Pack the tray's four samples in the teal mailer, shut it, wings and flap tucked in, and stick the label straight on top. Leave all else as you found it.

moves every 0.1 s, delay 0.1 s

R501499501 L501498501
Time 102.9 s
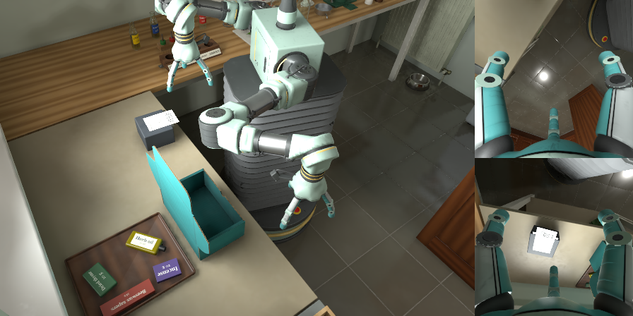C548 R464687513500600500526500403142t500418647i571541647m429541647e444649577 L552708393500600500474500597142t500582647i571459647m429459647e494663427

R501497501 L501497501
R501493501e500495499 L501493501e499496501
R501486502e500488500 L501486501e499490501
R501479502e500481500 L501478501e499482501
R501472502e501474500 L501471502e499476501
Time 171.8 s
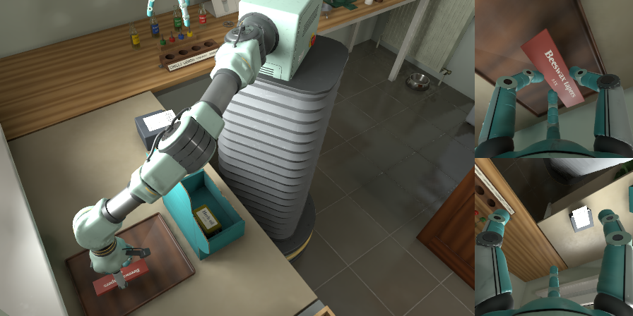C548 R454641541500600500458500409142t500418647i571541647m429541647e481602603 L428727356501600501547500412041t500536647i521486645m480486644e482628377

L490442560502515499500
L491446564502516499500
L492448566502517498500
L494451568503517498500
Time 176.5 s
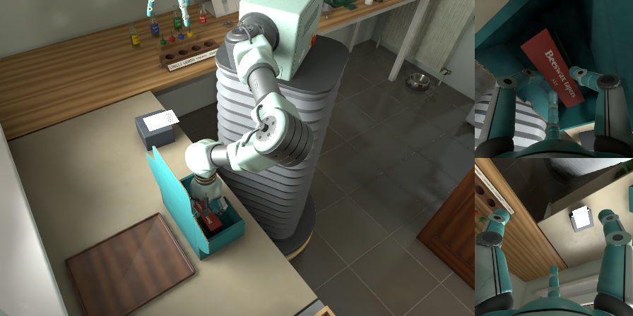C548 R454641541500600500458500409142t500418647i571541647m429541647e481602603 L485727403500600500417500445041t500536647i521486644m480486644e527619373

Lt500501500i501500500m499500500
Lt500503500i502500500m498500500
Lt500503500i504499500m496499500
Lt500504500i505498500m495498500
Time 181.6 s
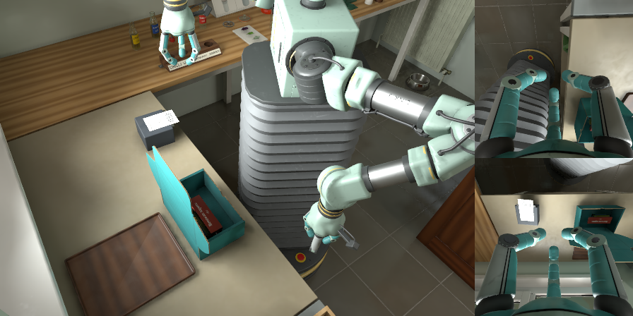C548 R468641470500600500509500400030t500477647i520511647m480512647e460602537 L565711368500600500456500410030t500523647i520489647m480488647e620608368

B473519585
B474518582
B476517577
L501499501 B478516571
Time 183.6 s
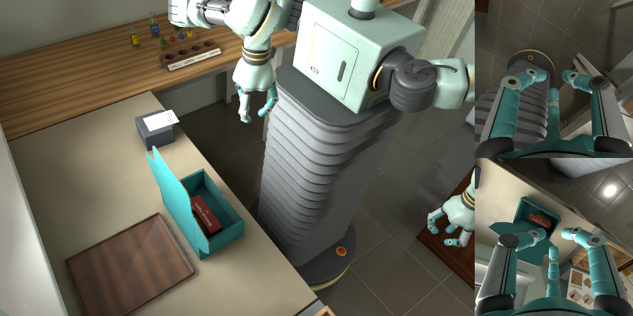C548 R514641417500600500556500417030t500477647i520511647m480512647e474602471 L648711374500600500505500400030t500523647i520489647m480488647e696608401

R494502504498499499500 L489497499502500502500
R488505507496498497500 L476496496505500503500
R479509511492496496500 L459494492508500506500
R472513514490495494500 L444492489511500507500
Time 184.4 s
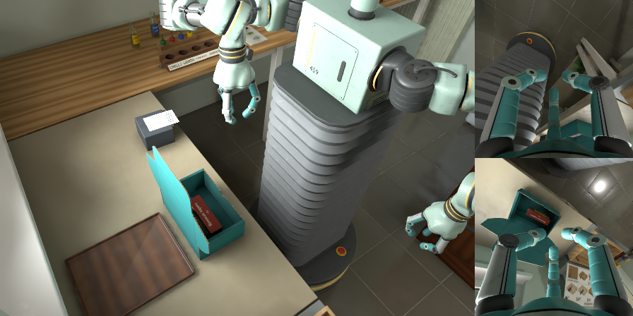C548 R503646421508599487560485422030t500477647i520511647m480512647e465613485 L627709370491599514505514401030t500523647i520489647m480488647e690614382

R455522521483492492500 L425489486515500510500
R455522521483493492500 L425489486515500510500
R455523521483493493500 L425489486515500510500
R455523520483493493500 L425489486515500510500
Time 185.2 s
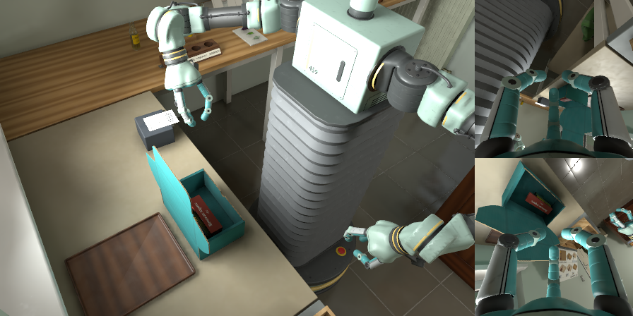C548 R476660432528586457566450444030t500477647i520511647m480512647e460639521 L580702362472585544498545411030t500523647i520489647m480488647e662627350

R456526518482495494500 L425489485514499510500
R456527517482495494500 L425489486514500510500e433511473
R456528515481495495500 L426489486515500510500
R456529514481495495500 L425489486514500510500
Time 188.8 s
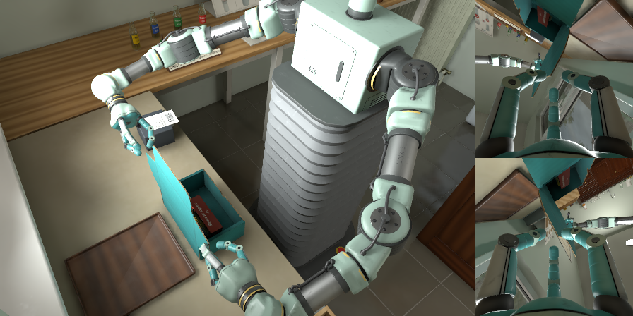C548 R435695436552534422558419503030t500477647i520511647m480512647e464658517 L491693351448534578475581448030t500523647i520489647m480488647e578650343

Re495485494
Re496486493
Re496487492
Re496487490
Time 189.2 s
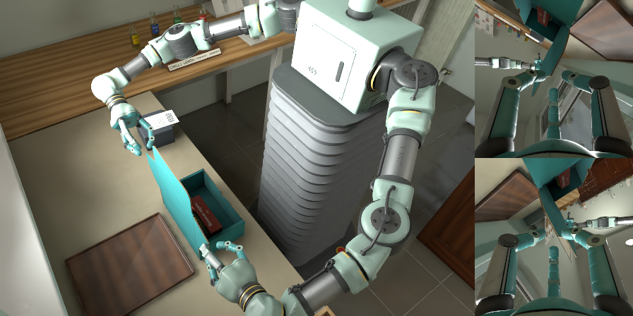C548 R435695436552534422558419503030t500477647i520511647m480512647e463653518 L491693351448534578475581448030t500523647i520489647m480488647e578650343

hold
hold
hold
hold
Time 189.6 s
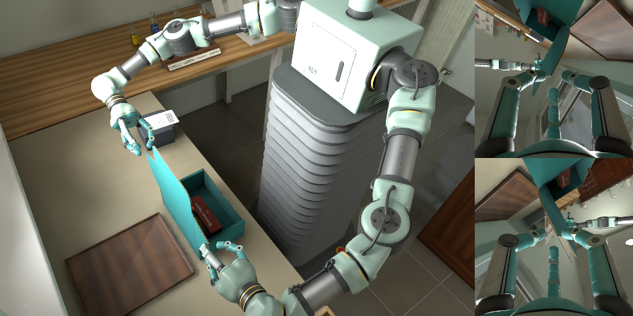C548 R435695436552534422558419503030t500477647i520511647m480512647e462650517 L491693351448534578475581448030t500523647i520489647m480488647e578650343

hold
R505500497 L499500507
R508502492 L497502511
R511504487 L494504516
R513505485 L492506518
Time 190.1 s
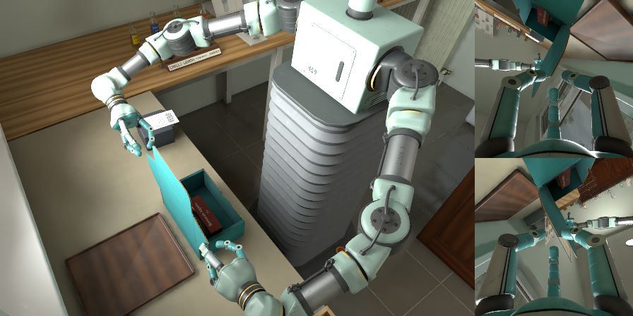C548 R435695436552534422558419503030t500477647i520511647m480512647e462650517 L491693352448534578475581448030t500523647i520489647m480488647e578650343

R513505484 L491506518
R513505486 L491505517
R511503489 L493504514
R508502493 L496502511
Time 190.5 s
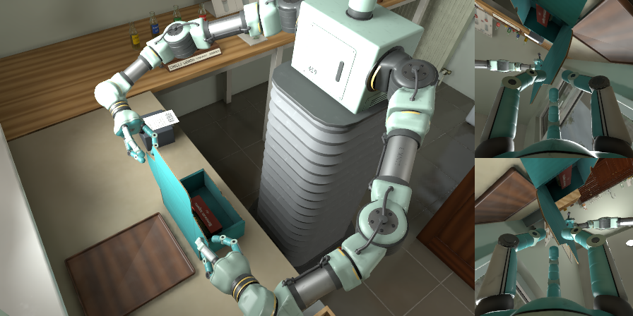C548 R438697431552534422558419503030t500477647i520511647m480512647e462651516 L488696357448534578475581448030t500523647i520489647m480488647e577652344

R505500496
L500499504
hold
Rt500504500i496498500m504498500 Lt500496500i496502500m504502500
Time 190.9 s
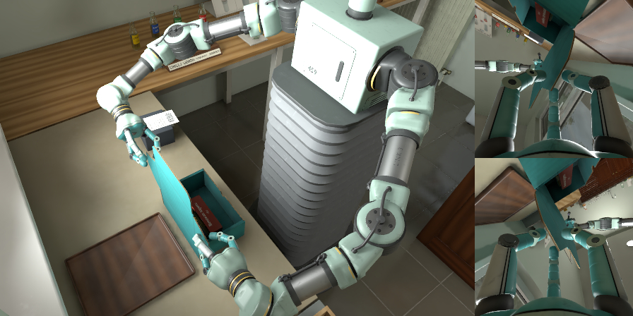C548 R440698429552534422558419503030t500477647i520511647m480512647e462652515 L486697359448534578475581448030t500523647i520489647m480488647e577652345

Rt500505500i495497500m505497500 Lt500495500i495503500
Rt500505500i495497500 Lt500495500m504503500
Rt500505500i495497500m505497500 Lt500495500i495503500m504503500
Rt500505500i495497500m505497500 Lt500495500i495503500m504503500
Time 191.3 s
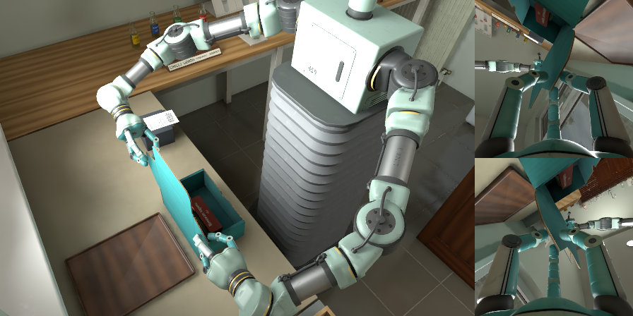C548 R440698428552534422558419503021t500481647i516509647m484509647e462652515 L486697360448534578475581448022t500519647i516491647m483490647e576652345

Rt500505500i495497500m505497500 Lt500495500i495503500m505502500
Rt500505500i495497500m505497500 Lt500495500i495503500m505502500
Rt500505500i494497500m505497500 Lt500495500i495503500m505502500
Rt500505500i494497499m505497499 Lt500495500i495503500m505503500
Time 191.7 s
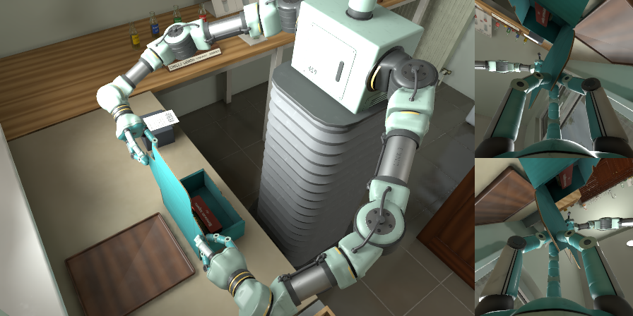C548 R440698428552534422558419503009t500487647i511506647m489506647e462652515 L486697360448534578475581448010t500513647i511494647m488493647e576652345

Rt500505500i499499499m506497499 Lt500499500i499501499m505503500
Rt500506499m501500499 Lm506503499
Rt500504497i493496496m505498497 Lt500496498i494504497m505502497
Rt500509494i484491491m512494492 Lt500489495i485509492m512506492
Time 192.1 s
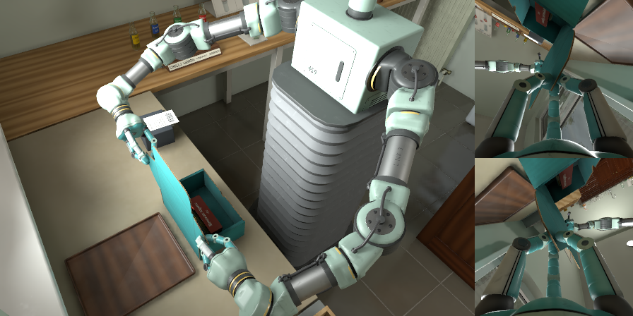C548 R440698429552534422558419503004t500492647i511506648m492504647e462652515 L486697359448534578475581448005t500511647i510494648m492496648e576652345

Rt500514491i477487486m519489487 Lt500484492i478512487m518510487
Rt500516491i476486484m520489486 Lt500484491i476513484m520510486
Rt500515491
hold
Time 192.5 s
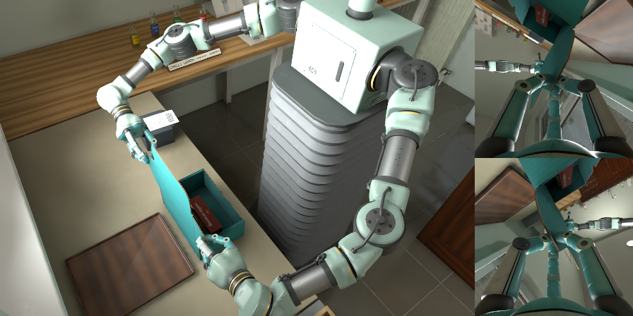C548 R440698428552534422558419503000t500493646i508505647m494502646e462652515 L486697360448534578475581448000t500508646i508495647m494498646e576652345

hold
R504499503500504501500 L504498501499497500500m519508487
R506499505500508501500 L506498502499492500500
R510499507500514500500e502498543 L509498505499486500500
R512499508500519500500 L512498507500481500500i478514483e546499485
R515499508500523500500 L513498509500478500500
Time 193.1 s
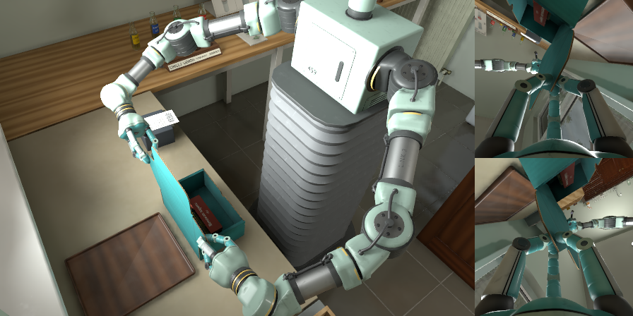C548 R441698429547534419559419500000t500493646i508505647m494502646e462652522 L487697360444535575478581446000t500508646i508495647m494498646e582652343

R516498508500525500500 L513498510500475500500
R517498507500526500500 L512498511500474500500t500485491i478513484m518510486
R517498506500526499500 L512497512501473501500
R518498504499526499500 L511497513501473501500
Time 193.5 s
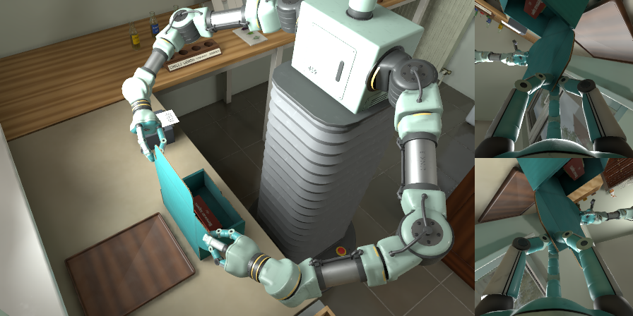C548 R444698431526534410557419485000t500493646i508505647m494502645e465651539 L489697362427535559492581441000t500508646i508496647m494498646e598651338

R518498503499527499500 L509497515501474501500
R518498502499527500500 L508497516500474501500
R518498501500527500500 L506497517500474501500
R518498499500526500500 L505497517501474501500
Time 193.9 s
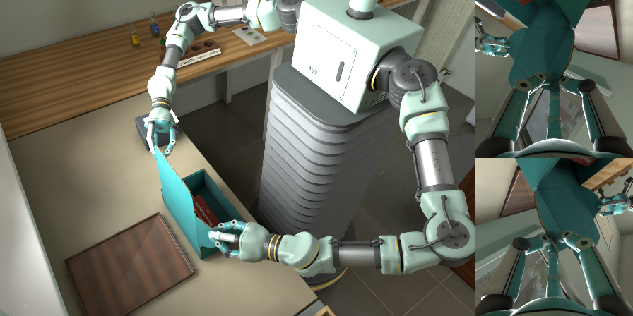C548 R448698432500534406550419471000t500492646i509504647m494502645e469651550 L492697365414535537508581442000t500508646i508496647m494498645e609650337

R518498498500526500500 L504497517501473501500
R518499496500526500500 L503498516501473500500
R518499495500526500500 L503498517500474500500
R518499494500526500500 L502499517500474500500e474519507
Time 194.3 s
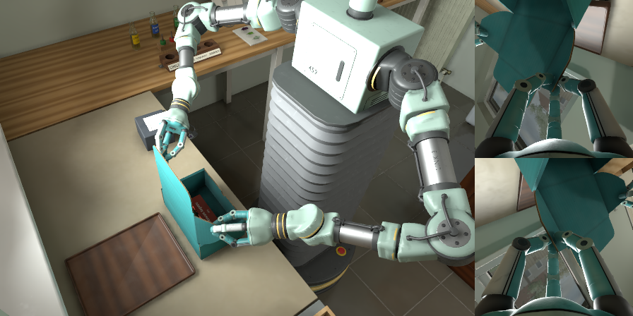C548 R453698431474534410540419458000t500492646i508504647m494502645e470653551 L493696369407534511523581447000t500508646i508496647m494498645e608649337

R518499493500526500500 L501499517500474500500e469525510
R517499492500527500500 L499498517500474500500
R516499491500527500500 L498498517500473500500
R516499491500527500500 L497499518499473500500
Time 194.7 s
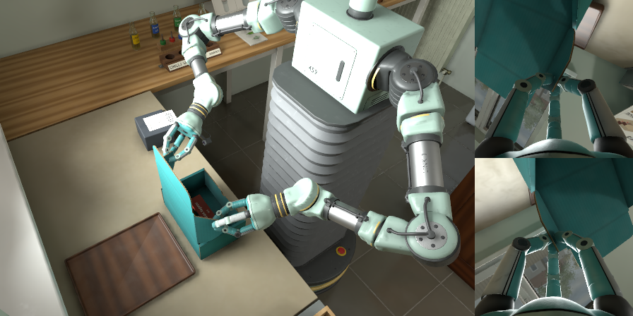C548 R457698430450534420527418449000t500492646i508504647m494502645e471662544 L494697373407534486537581455000t500508646i508496647m494498645e601655339

R516500490500526501500e517549449 L497499518499473501500
R516501491499525501500e523550448 L498500518499474501500
R517502492498524502500e529550450 L500501518499476502500
R518505495497521503500e532547458 L503503518499479503500
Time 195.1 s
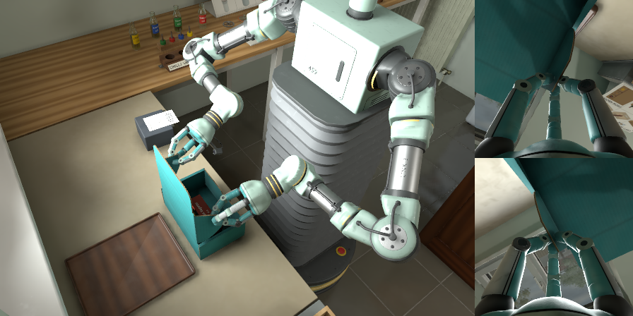C548 R460698428430534437512418443000t500493646i508504647m494502645e475677530 L493697377415534461548581467000t500508646i508496647m494498645e589670348

R519508498496518504500 L506506517499483504500
R519511502494512506500 L509509516499488505500
R518514504493508507500 L512511515498492506500e499525522
R518517507493504508500 L514514513498496506500
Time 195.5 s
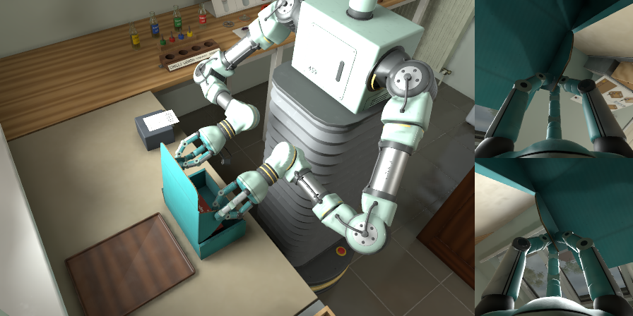C548 R465700427418529451504416445000t500493646i508505647m494502645e484690519 L494699381423531444551583476000t500508646i508496647m494498645e583684359

R517519508493502508500 L515516512498498506500
R516521508494499508500 L515518510497500506500
R514522508495497509500 L514519509497502505500
R511522509496496509500 L513518506496504504500
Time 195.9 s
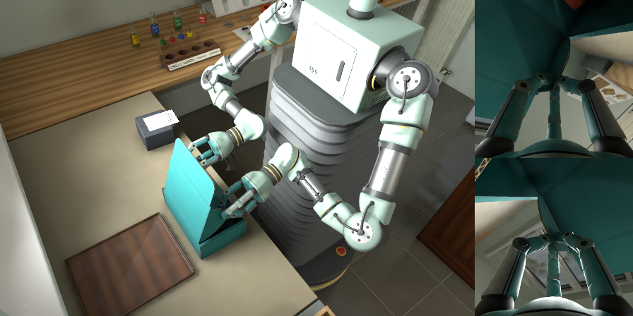C548 R470704429414518452509413452000t500493646i508505647m494502645e490695521 L499703385423525441546585476000t500508646i508495647m494499645e586689363

R508521509497494509500e498497511 L512517504496506503500
R506519508499494508500 L511516502496506502500
R505517507500494507500 L509514502496505501500
R504514504500496505500 L506511501497504500500
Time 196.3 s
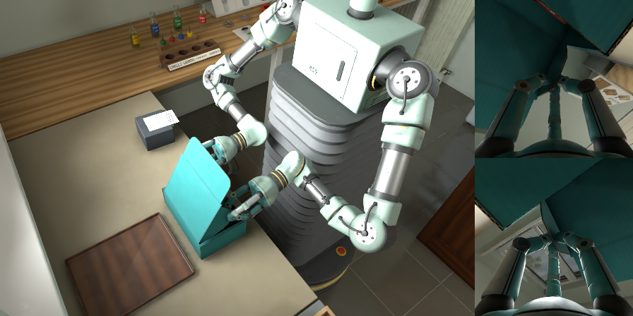C548 R472710432415507448520412456000t500493646i508506647m494502645e490695524 L502708386419519444541586469000t500508646i508495647m495499645e590689362

R502511503500497503500 L504507501498502500500
L503504500499501500500e498497497
Le497497498
hold
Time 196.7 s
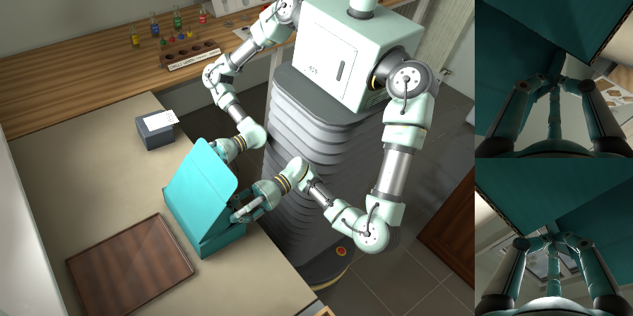C548 R473713433417502445526413458000t500493646i508506647m494502645e490695526 L504711387417516446539585465000t500508646i508495647m495499645e591689362

Lm517508488
hold
hold
L501499500500500500500
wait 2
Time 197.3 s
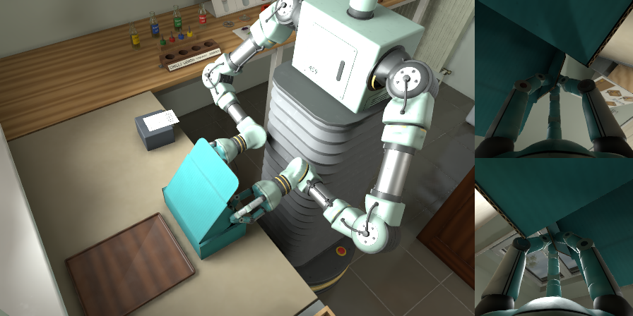C548 R473713433417502444527413458000t500493646i508506647m494502645e490695526 L504712387417516446539585465000t500508646i508495647m495499645e590688361

hold
Lt500486492i480513486m516508489
Lt500496496i490507492m506502495
Lt500509499i505498498m493494500
Lt500515501i512494500m485489502
Lt500514502i513494500
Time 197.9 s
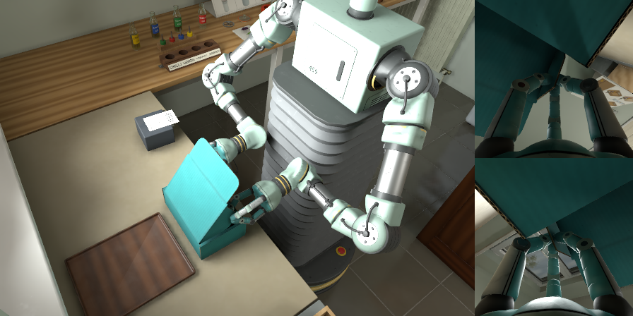C548 R473713433417502444527413458000t500493646i508506647m494502645e490695526 L504712387417516446539585465005t500512645i510493646m492497644e590688361

Lt500509501
Lt500503500i504498500m496498501
hold
L504497502t500503500i502498500m497499500
L513495505500500498500
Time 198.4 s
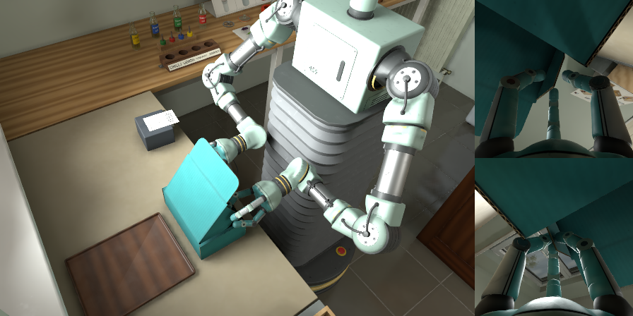C548 R473713433417502444527413458000t500493646i508506647m494502645e490695526 L504712387417516446539585465031t500523646i521488646m480488647e591688361

L525491505501500496500t500506500i505497500m494497500
L535486499502500490500
L539481490504501485500t500506500i505497500m495497500e528484480
L533477480504502481500t500505500i505498500m496497500e524472472
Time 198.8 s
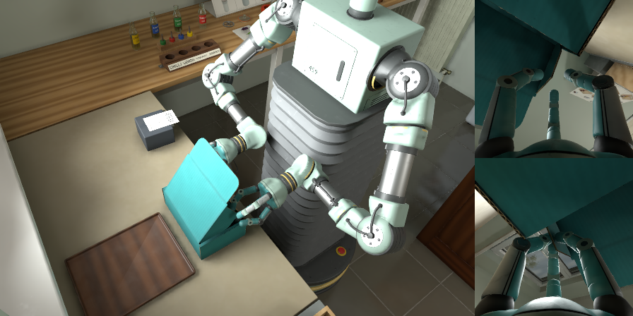C548 R473713433417502444527413458000t500493646i508506647m494502645e490695526 L510710388418520447542584466041t500529647i525486646m475486647e595689360

L525476474505502478500t500506500i505497500m495497500e518464468
L515475472505503477500t500505500i505497500m495497500e510460469
L507475474506503477500t500505500i505497500m495497500e503458471
L500474477506504477500t500505500i505497500m495497500e495455473
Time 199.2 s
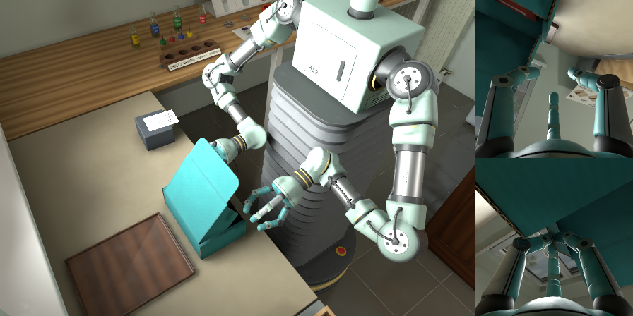C548 R473713433417502444527413458000t500493646i508506647m494502645e490695526 L519704381423540450559574469054t500535647i530483646m470483647e601679352

L496474479506505477500t500505500i505497500m495497500
L492473482507505476500t500506500i505497500m495497500
L490473484507506476500t500505500i505497500m495497500
L486473486508506477500t500506500i506497500m494497500
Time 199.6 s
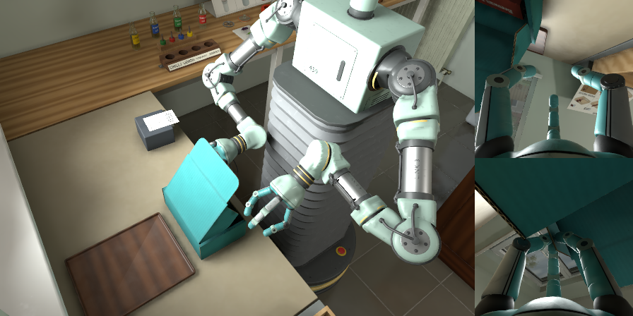C548 R473713433417502444527413458000t500493646i508506647m494502645e490695526 L518697374433560456574560469066t500541647i536479647m465480647e600666344

L483473488508506477500t500505500i505497500m495497500
L479473492508506478500t500507500i506497500m494497500
L476473497509507478500i505497500m495497500
L473474502509507478500t500506500i506497500m494497500
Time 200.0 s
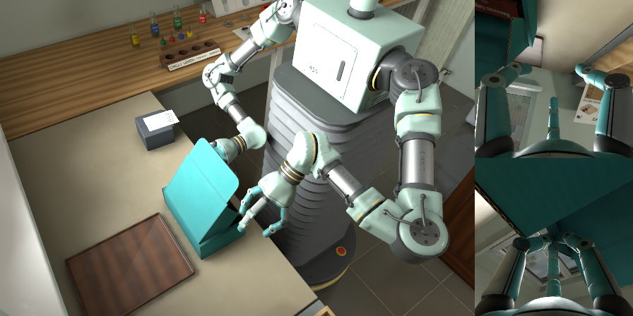C548 R473713433417502444527413458000t500493646i508506647m494502645e490695526 L514690369448578465585543468080t500548647i541476647m459476647e592651339

L471474509510508478500t500505500i505497500m495497500
L467475517510508478500t500507500i506497500m494497500
L464476526510508479500i505497500m495497500
L461478537510508479500t500505500i505497500m495497500
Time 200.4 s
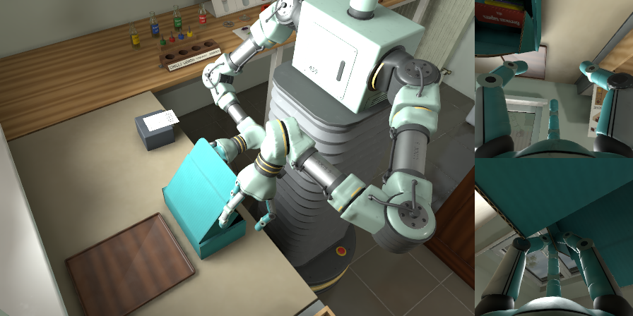C548 R473713433417502444527413458000t500493646i508506647m494502645e490695526 L506683371465591477590526465094t500555647i548473647m452473647e579639340

L460481546510508481500t500503500i503498500
L461486553509507483500e435479539
L465492555508506486500e441488541
L472499553506505489500
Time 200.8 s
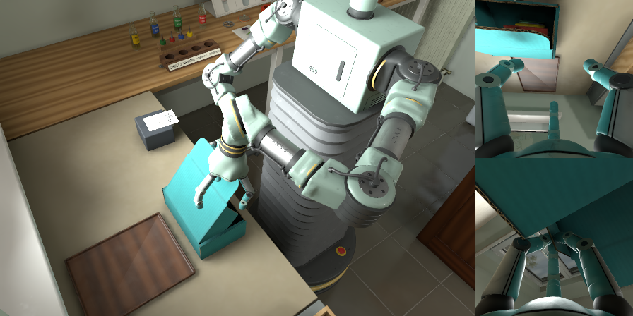C548 R473713433417502444527413458000t500493646i508506647m494502645e490695526 L494677383484598489591510459104t500560647i552470647m448470647e560629349

L480504548505504492500
L488509541503503495500
L495510532
L502510522
